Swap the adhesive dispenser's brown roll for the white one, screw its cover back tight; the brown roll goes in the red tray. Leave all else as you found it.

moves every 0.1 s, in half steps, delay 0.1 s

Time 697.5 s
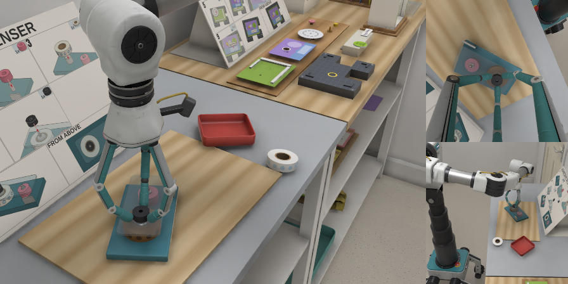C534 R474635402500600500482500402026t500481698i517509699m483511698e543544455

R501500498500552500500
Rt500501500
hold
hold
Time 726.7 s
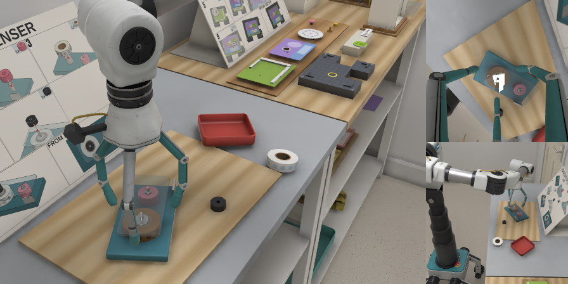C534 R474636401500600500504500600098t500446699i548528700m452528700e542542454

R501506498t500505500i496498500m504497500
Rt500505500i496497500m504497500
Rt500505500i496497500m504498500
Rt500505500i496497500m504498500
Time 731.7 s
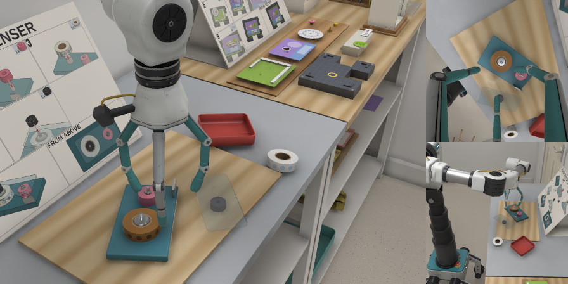C534 R481629403501600500500500600091t500449699i545526700m455526700e548538462

R463518489
hold
hold
hold
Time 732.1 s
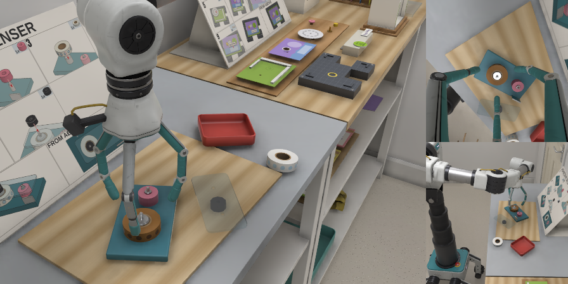C534 R474632402500600500504500600090t500449699i545526700m455526700e543540455

hold
R500514496t500505500i496498500m504498500
R500528496
R500538496t500505500i496498500m504497500
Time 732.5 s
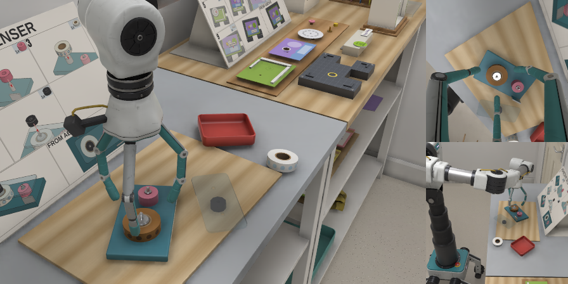C534 R474633402500600500504500600085t500452699i543525700m457525700e543540455

R499536497t500505500i496498500m504497500
R501528498t500505500i496498500m504497500
R502518496t500505500i496498500m505498500
R502510496t500505500i496498500m505498500
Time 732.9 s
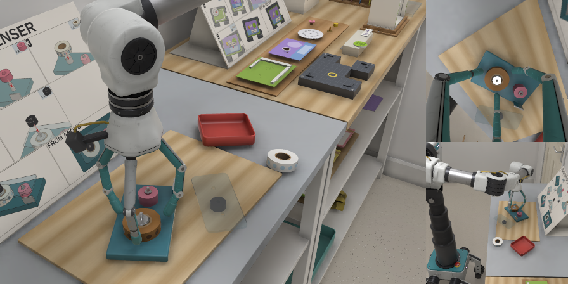C534 R474639402500600500504500600074t500458699i538522700m462521700e543544454

Rt500505500i496497500m505497500
Rt500505500i496497500m505497500
Rt500505500i496497500m505497500
Rt500505500i495498500m505497500
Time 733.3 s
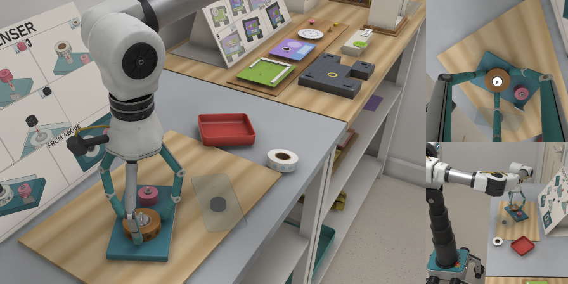C534 R474640401500600500504500600061t500464699i534519700m468518700e543544454

Rt500504500i495498500m505497500
Rt500501500i498499499m502498499
R501496498t500505499i493496498m508495498
R501478498t500509498i488493497m513492496
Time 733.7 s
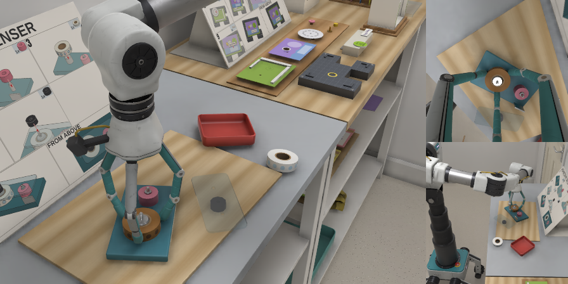C534 R474640401500600500504500600057t500466700i531518700m470517700e543544454

R501456498t500512497i485492497m516491496
R503434504500502500500m515492496e504458515
R507428517500504500500i486492497
R524440552500508500500t500510498
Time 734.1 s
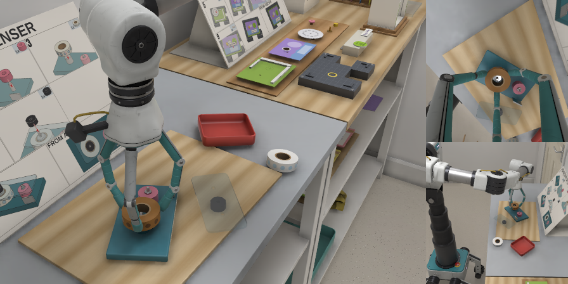C534 R475633402500600500505500600055t500468699i531518699m471517699e543541455

R540460586501512498500
R553478615500516500500
R557490626500516500500
R558496628500516500500
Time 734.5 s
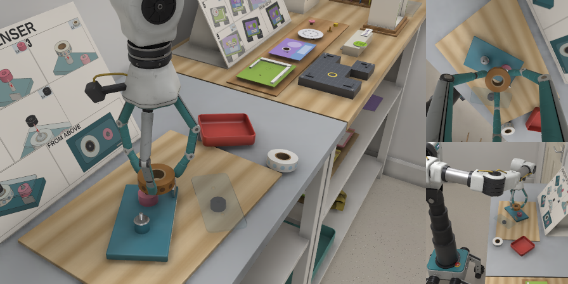C534 R481627417499600500512500599055t500468699i531518699m471517699e551535465

R558498626501516498500
R558498626501518498500
R558498626501518498500
R558498628501518498500
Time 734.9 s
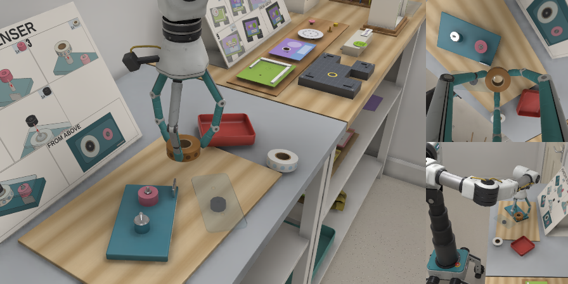C534 R491627438500600500521500598055t500468699i531518699m471517699e566534477

R558498628501516498500m515493496
R559498629501516498500
R558500626500516500500
R556514618500516500500e580500528
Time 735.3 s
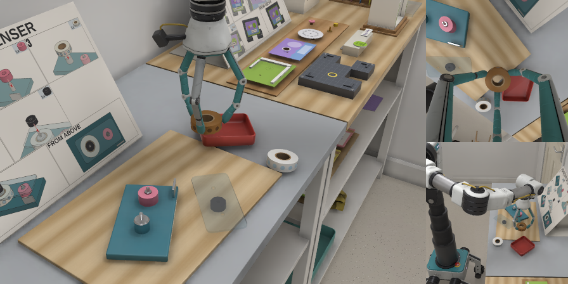C534 R501627460500600500530500595055t500468699i531517699m471517699e582534485

R549532604500514500500
R534546572
R518550540503504499500
R507536512
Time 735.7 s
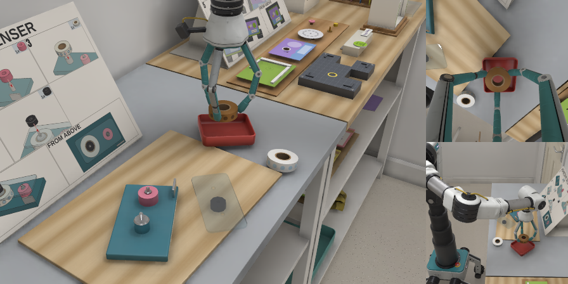C534 R509633477500600499537501593055t500468699i531517699m471517699e593535489

R502518501
hold
R501498498
hold
hold
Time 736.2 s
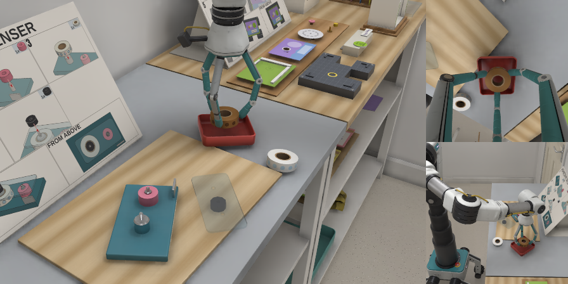C534 R509636478500600500537499593055t500468699i531517699m471517699e593537489

R504506495496500503500
R504516495496498505500
R506528496493498505500
R504532497493500505500
R504532497496500505500i484492496m515493497
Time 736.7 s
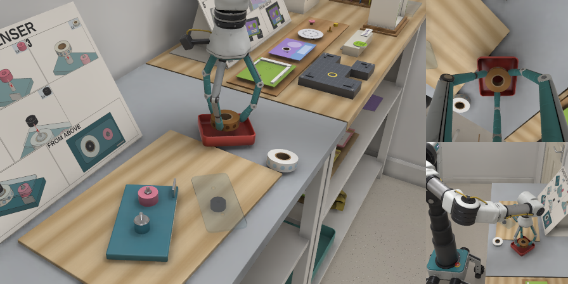C534 R509639478499600498537502593055t500468699i531517699m471517699e595539489

R500524496
R502514496
hold
hold
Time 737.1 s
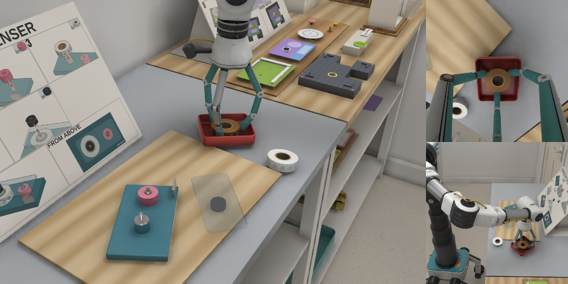C534 R510644477497600496537505593055t500468699i531518699m471517699e596541489

hold
R499498497t500505499i492496498m508496498
R499496497t500499500i500500501m500500501
R499494497i501500500m499500500
R501490498t500498500i501501500m499501500
R501472498t500498500i501501499m499501499
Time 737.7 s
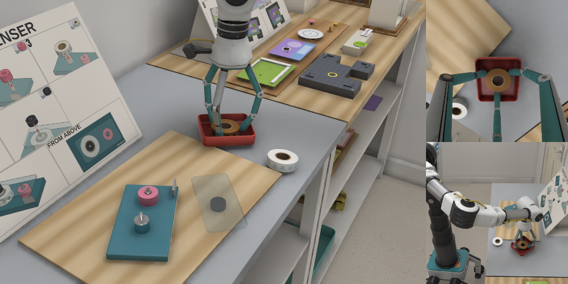C534 R510643478497600496537505593058t500467699i533519700m469518700e596541489

R503452495500498500500t500497500i502501500m498501500
R517428484500488500500t500497500i503502500m497502500
R535416468500480500500t500496500i501501500m497501500
R561430448498472504500
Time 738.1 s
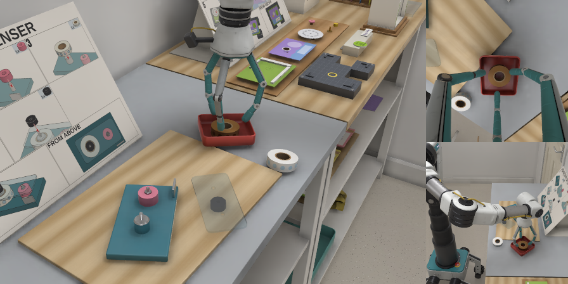C534 R511636477497600496534505594064t500463699i535520699m467520700e597539490

R584458428496470505500t500498501e578478514
R600484418493468505500t500499501
R604498415493470505500
R597518420493472505500
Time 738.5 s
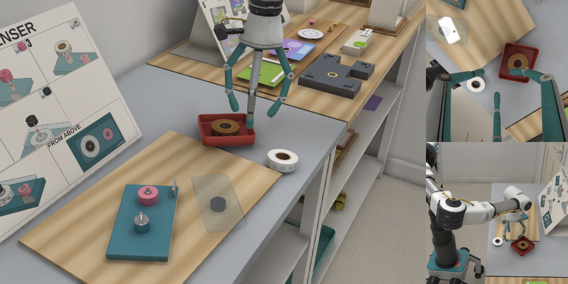C534 R524629465494600493517507598067t500460700i535520699m466520699e609534492

R585536430493476505500
R558550450
R531550473
R511536487498498499500
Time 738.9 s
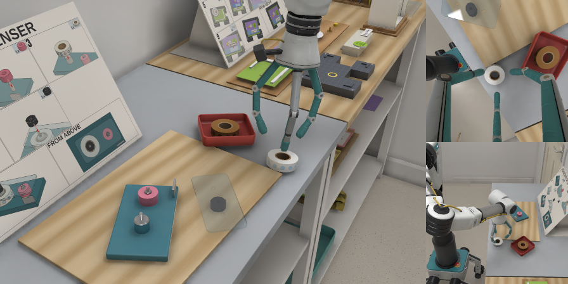C534 R537635454492599489504511599067t500460700i535520699m466520699e621536492

hold
hold
R502498496
hold
hold
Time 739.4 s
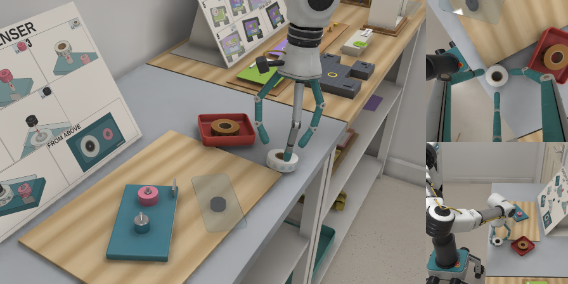C534 R538639454493599489504512599067t500460700i535520699m466520699e621538492

R500506496t500498500i502501500m498501500
R498514495
R496524494
R496526494
R498524495
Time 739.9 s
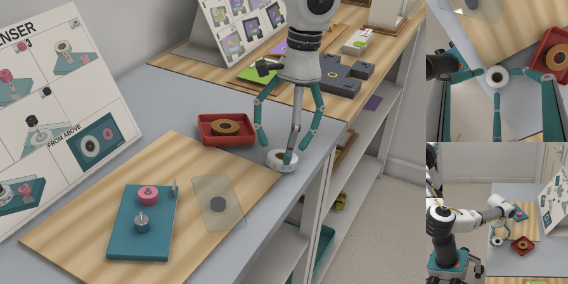C534 R537641453493599489504512599071t500459700i536521699m464521699e621539492

R500516496
R500508496
hold
hold
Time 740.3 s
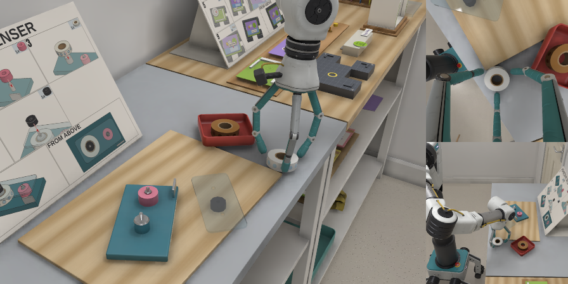C534 R537644453493599489504512599071t500458700i536521699m464521699e620541491

hold
R500500496t500503500i498499500m502499500
R500502496t500505500i496497500m504497500
Rt500505500
Rt500505500i496498500m504498500
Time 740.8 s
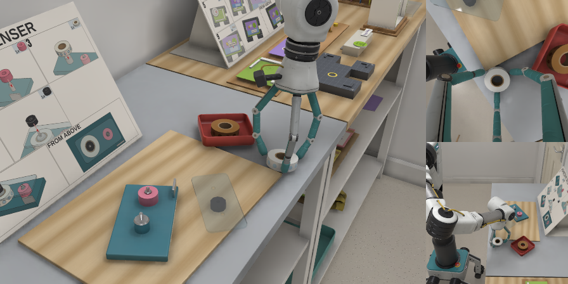C534 R537645453493599489504512599064t500462700i534519699m467519699e619541491

Rt500505500i496498500m504498500
Rt500505500i496498500m504498500
Rt500501500i496498500m500499500
R501494498t500504499i496497499m505497499e504490502
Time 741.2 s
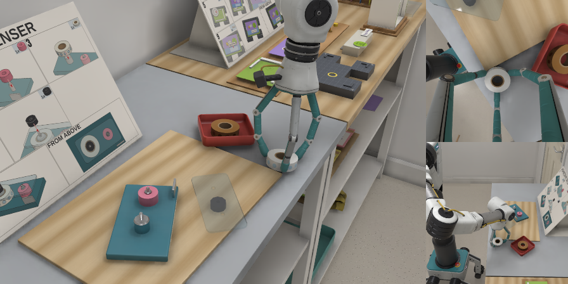C534 R537645453493599489504512599057t500467700i531518699m469518700e619541491

R501478498t500508498i491494498m511494498
R499456497t500512497i487492497m516492496
R493424492503500499500
R484406483506500496500i486492497
